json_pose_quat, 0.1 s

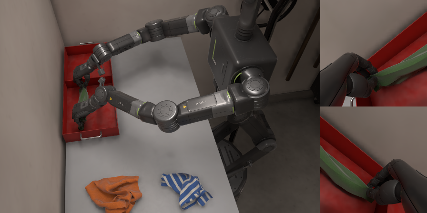R 677 -224 76, 13 2 -99, 99 6 13, 0, tips 15 38 125, 21 52 126, 1 51 125, -13 47 122, -28 49 109. L 682 -20 77, 14 -2 -99, -99 8 -14, 0, tips 16 -53 119, 24 -61 127, 3 -56 125, -13 -52 122, -28 -53 109. Base. Camera 488 869 1234, -12 -61 -79, -98 18 0
{"right": {"position": [0.677, -0.224, 0.076], "rotation": [0.042, 0.683, 0.728, 0.049], "gripper": 0.000, "thumb": [0.015, 0.038, 0.125], "index": [0.021, 0.052, 0.126], "middle": [0.001, 0.051, 0.125], "ring": [-0.013, 0.047, 0.122], "little": [-0.028, 0.049, 0.109]}, "left": {"position": [0.682, -0.020, 0.077], "rotation": [0.044, -0.676, 0.734, -0.053], "gripper": 0.000, "thumb": [0.016, -0.053, 0.119], "index": [0.024, -0.061, 0.127], "middle": [0.003, -0.056, 0.125], "ring": [-0.013, -0.052, 0.122], "little": [-0.028, -0.053, 0.109]}, "base": [0.000, 0.000, 0.000]}

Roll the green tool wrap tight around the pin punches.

{"right": {"position": [0.681, -0.224, 0.084], "rotation": [0.044, 0.682, 0.728, 0.052], "thumb": [0.021, 0.082, 0.100], "index": [0.018, 0.025, 0.113], "middle": [0.005, 0.039, 0.119]}, "left": {"position": [0.685, -0.020, 0.085], "rotation": [0.046, -0.675, 0.734, -0.055], "thumb": [0.020, -0.075, 0.105], "index": [0.019, -0.035, 0.115], "middle": [0.005, -0.045, 0.119], "ring": [-0.013, -0.051, 0.122]}}
